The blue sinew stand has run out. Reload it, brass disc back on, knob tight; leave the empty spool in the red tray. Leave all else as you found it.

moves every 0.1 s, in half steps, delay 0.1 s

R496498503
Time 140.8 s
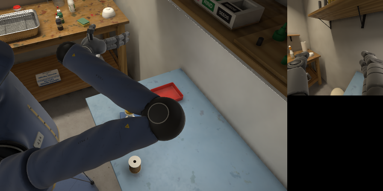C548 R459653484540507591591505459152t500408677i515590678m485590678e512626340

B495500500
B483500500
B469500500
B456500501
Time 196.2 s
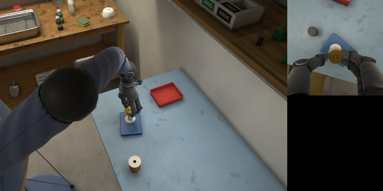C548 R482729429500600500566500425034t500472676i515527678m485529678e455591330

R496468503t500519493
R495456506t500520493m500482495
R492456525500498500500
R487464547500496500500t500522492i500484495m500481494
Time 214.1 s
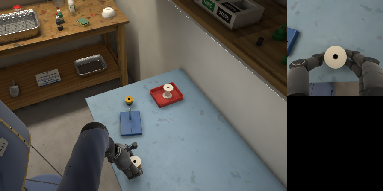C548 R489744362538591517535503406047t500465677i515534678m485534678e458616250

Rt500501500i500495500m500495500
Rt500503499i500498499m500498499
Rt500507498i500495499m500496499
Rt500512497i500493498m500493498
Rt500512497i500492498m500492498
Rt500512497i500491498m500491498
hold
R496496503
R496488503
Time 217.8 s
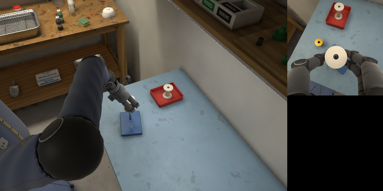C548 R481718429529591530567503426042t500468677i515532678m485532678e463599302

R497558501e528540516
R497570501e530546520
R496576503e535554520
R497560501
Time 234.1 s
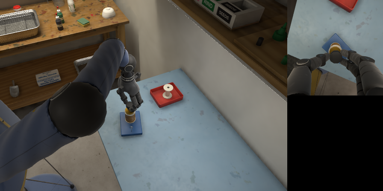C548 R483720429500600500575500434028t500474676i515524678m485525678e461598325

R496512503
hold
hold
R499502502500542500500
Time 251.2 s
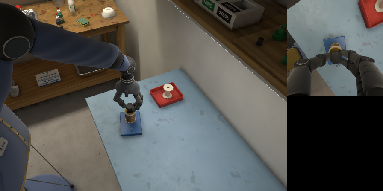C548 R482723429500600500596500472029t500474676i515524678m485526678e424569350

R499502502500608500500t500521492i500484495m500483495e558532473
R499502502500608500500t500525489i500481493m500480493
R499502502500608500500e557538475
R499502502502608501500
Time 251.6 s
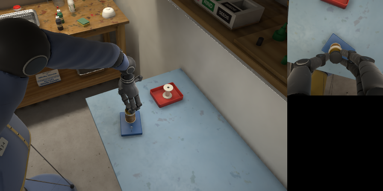C548 R482723429500600500547500412028t500474676i515524678m485525678e433573343

R500502500502608501500t500525490e555540479
R500502500499608502500
R499502502499608502500
R499500502500606500500e552546481
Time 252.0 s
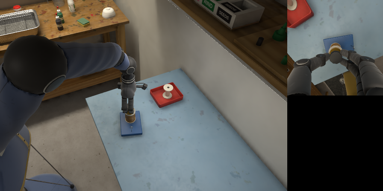C548 R483723429500600500468499405028t500474676i515524678m485525677e443579336

R498502499500604500500
R498502499500604500500e546544485
R500502500500602500500
R498502499500602500500
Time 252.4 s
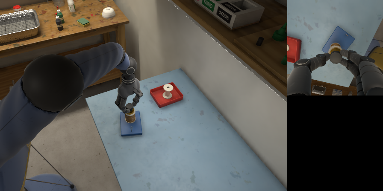C548 R483723429500600500411500454028t500474676i515524678m485525677e450586331

R498502499500602500500e542546488
R498502499500604500500
R497502501500604500500e538544492
R497502501500602500500
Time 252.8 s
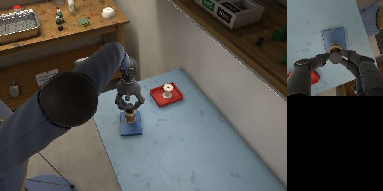C548 R483723428500600500404500529028t500474676i515524678m485525678e458594326

R497502501500602500500e534544495
R498502499500600500500
R497502501500600500500e531544496
R499502502500598500500
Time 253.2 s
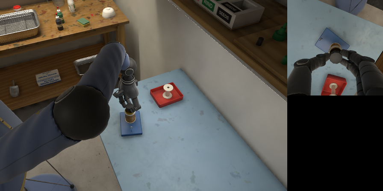C548 R483723428500600500450500586028t500474676i515525678m485526678e463601323

R497502501499600502500e529542501
R499502502499600502500
R499502502500598500500e526540502
R499502502500598500500
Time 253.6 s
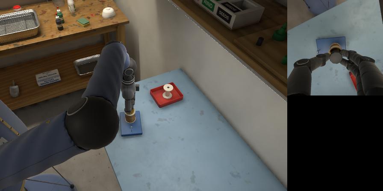C548 R482723428500600500521500598028t500474676i515525678m485525678e468607322

R499502502500598500500e521540502
R499502502500598500500
R500502500500592500500
R500502500500558500500e514524507
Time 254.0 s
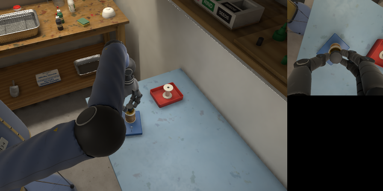C548 R482723429500600501580500560028t500474676i515524678m485525678e472614321

R500502500498520499500
hold
R501502498500500500500
Rt500518493i500485495m500485495
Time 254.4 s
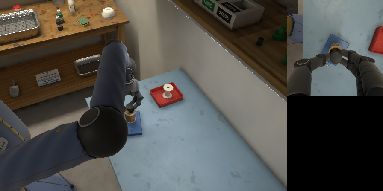C548 R482723429500600500585500552028t500474676i515524678m485525677e472614321

R501500498t500506498i500495499m500495499e499500506
R501498498t500499500i500501500m500501500e493490510
Rt500498500i500502500m500502500e490486511
R498500499498492499500t500498500i500504500m500504500
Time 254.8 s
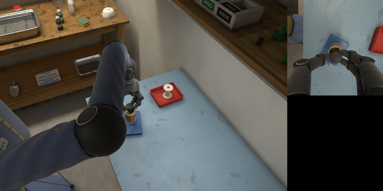C548 R482723429500600500586500552032t500471676i515526678m485527678e470611321

R498500499500458500500t500497500i500504500m500505500e490486511
R499500502501422498500t500495500i500505500
R499498502501404498500t500496500i500505500m500503500e487478513
R496500503500400500500i500503500
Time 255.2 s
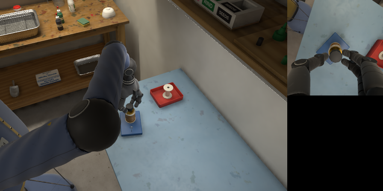C548 R483723428500600500551500586042t500467676i515532678m485531678e466605322

R498498504500404500500i500501500
R499500502501408498500m500501500
R499500502501414498500
R497498501498414499500
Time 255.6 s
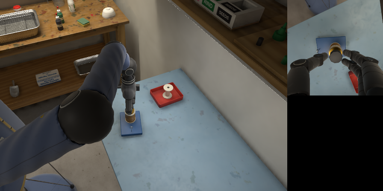C548 R483723428500600501485499599044t500466676i515533678m485532678e463601323

R497498501498406499500
R498500504501400498500e484482519
R498500504501398498500
R499500502500398500500e479478525
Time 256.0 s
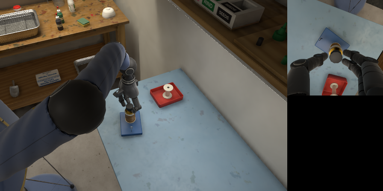C548 R483723429500600500423500564044t500466676i515533678m485533678e458594326

R499500502500398500500
R496498503501398498500
R496498503501398498500e477478529
R496500503499398497500
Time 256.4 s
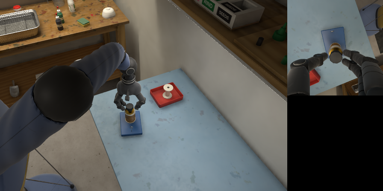C548 R483723429500600500400500493044t500466676i515533678m485533678e451587330

R496500503499396497500
R496500503500396500500e473482531
R496500503500394500500
R496498503501392498500
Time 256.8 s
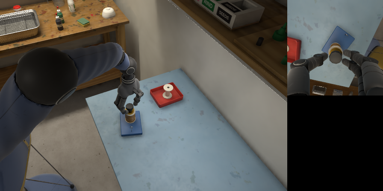C548 R483723429500600499434499425044t500466676i515533678m485533678e443580336

R496498503501392498500e471482535
R496500503500394500500
R496498503500394500500
R495500502500392500500e471488539
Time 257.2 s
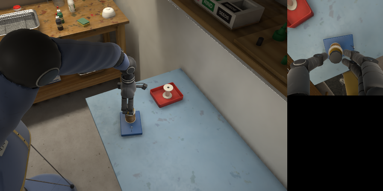C548 R483723429500600500509500400044t500466676i515533678m485533678e435574342

R496500500501394498500
R496500500501394498500
R497500501500394500500e471496544
R497500501500394500500
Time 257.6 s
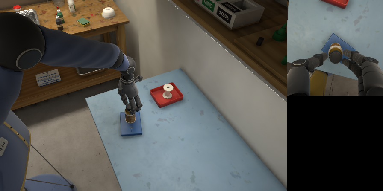C548 R482723429500600500577500437044t500466676i515533678m485533678e425569350

R496500500500400500500
R496498498501404498500e493506528
R498500499501434498500
R500498500500472500500e519514507
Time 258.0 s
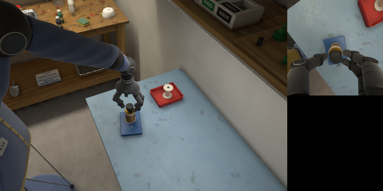C548 R482723429500600500600500497044t500466676i515533678m485533678e418567355

hold
R497500501
Rt500501500i500498500m500499500
Rt500504500i500495500m500496500
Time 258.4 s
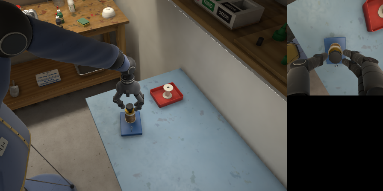C548 R482723429500600500600500500044t500466676i515533678m485532678e419567354

hold
Rt500504500i500495500m500496500
Rt500504500i500495500m500496500
Rt500504500i500495500m500496500
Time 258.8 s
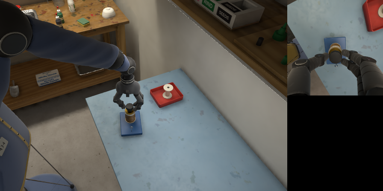C548 R482723429500600500600500500034t500471676i515527678m485528678e419567354

Rt500499500i500495500m500496500
Rt500501500i500499500m500499500
Rt500512496i500492497m500492497
Rt500522492i500485494m500486495
R497500501500502500500t500527489i500481492m500481493
R497500501500532500500t500525490i500481493m500482494
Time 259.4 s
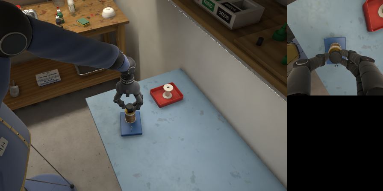C548 R482723429500600500600500499028t500473676i515524677m485525677e419567354

R499502502500574500500t500525490
R499502502500600500500m500482494
R499502502500608500500e558532473
R499502502500608500500
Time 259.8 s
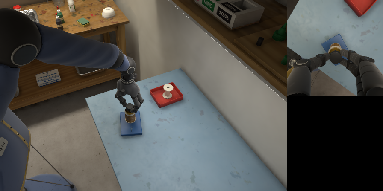C548 R482723429500600500579500438028t500474676i515524677m485525677e427570347

R499502502500608500500
R499502502500608500500e557538475
R499502502500608500500
R497502501500606500500e553540479
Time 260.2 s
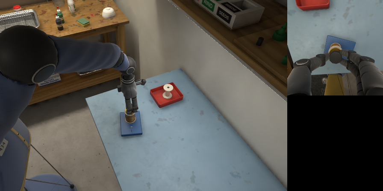C548 R483723429500600500510500401028t500474676i515524677m485525677e437576340

R497502501502608501500
R498502499502606501500e551544483
R498502499499606502500
R497502501499604502500
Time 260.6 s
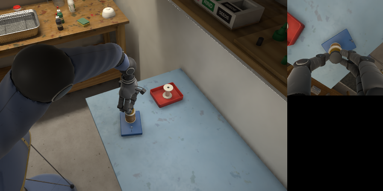C548 R483723429500600500436500423028t500474676i515524677m485525677e446582334

R497502501500604500500e547546486
R497502501500602500500
R497502501500602500500e540544491
R497502501500602500500
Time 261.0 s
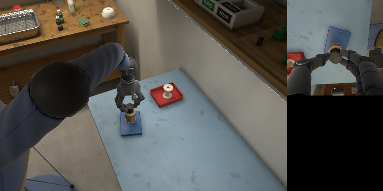C548 R483723429500600500401500489028t500474676i515524677m485525677e453589329

R497502501500602500500e538544492
R497502501500602500500
R497502501500602500500e537546494
R497502501499602502500
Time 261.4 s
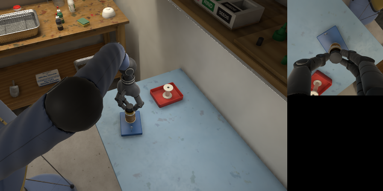C548 R483723428500600500421500561028t500474676i515524677m485525677e460596325

R497502501499602502500e533546496
R499502502500602500500
R497502501500602500500e528542498
R499502502500600500500
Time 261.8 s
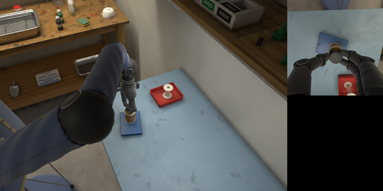C548 R482723428500600500485500599028t500474676i515524677m485525677e465604323

R499502502500598500500e526540502
R499502502500598500500
R499502502500598500500e523540503
R499502502500598500500
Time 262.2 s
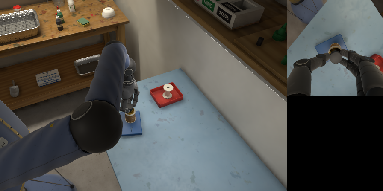C548 R482723429500600501554500584028t500474676i515524677m485525677e470610321

R499502502500592500500e518536504
R500502500500558500500
hold
hold
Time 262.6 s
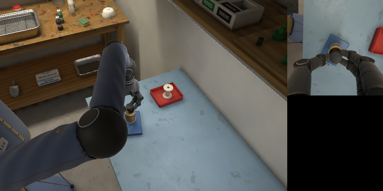C548 R482723429500600501585500552028t500474676i515524677m485525677e472614321

hold
R500500500t500512496i500490497m500490497e499498511
R500498500t500499500i500499500m500499500e494488513
Rt500499500i500501500m500501500e492486512
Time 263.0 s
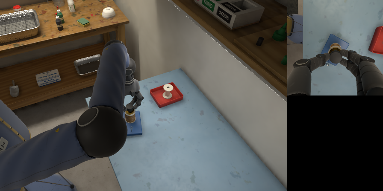C548 R482723429500600500585500552030t500473676i515524678m485525677e471612321

R500500500500492500500t500498500i500503500m500503500e492488512
R498500499500458500500t500498500i500504500m500504500e489484513
R498500499499420497500t500496500i500506500m500505500
R497498501499400497500t500495500i500506500m500504500e486480515
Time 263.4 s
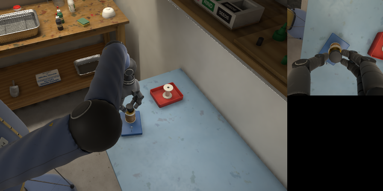C548 R483723428500600500566500575037t500469676i515529678m485529678e467606322

R496500503500396500500t500497500i500504500m500503500e483478516
R498498504500402500500e492490512
R499498502500408500500
R500500500500412500500
